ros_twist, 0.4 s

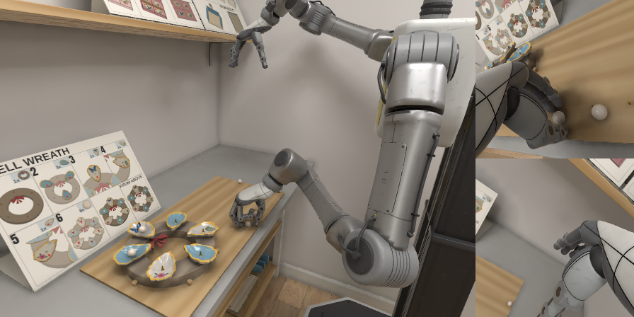R 563 15 1311, 0 0 -100, 100 0 0, 104, tips 9 -10 133, 25 112 135, 7 113 135, -11 113 131. L 427 234 845, 0 1 -100, -86 -50 0, 30, tips 15 -28 134, 25 -74 135, 7 -74 135, -11 -43 71. Base. Camera 101 905 1336, 45 -82 -35, -87 -49 3

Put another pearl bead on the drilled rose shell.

right_twist: {linear: {x: 0.000, y: 0.000, z: 0.000}, angular: {x: 0.00, y: 0.00, z: 0.00}}
right_gripper: {position: 0.104}
right_thumb: {thumb_x: 0.000, thumb_y: 0.000, thumb_z: 0.000}
right_index: {index_x: 0.000, index_y: 0.000, index_z: 0.000}
right_middle: {middle_x: 0.000, middle_y: 0.000, middle_z: 0.000}
right_ring: {ring_x: 0.000, ring_y: 0.000, ring_z: 0.000}
left_twist: {linear: {x: 0.000, y: 0.002, z: 0.000}, angular: {x: 0.00, y: 0.00, z: 0.00}}
left_gripper: {position: 0.015}
left_thumb: {thumb_x: 0.003, thumb_y: -0.013, thumb_z: 0.000}
left_index: {index_x: 0.000, index_y: 0.017, index_z: 0.000}
left_middle: {middle_x: 0.000, middle_y: 0.017, middle_z: 0.000}
left_ring: {ring_x: 0.000, ring_y: 0.000, ring_z: 0.000}
cmd_vel: {linear: {x: 0.000, y: 0.000}, angular: {z: 0.000}}
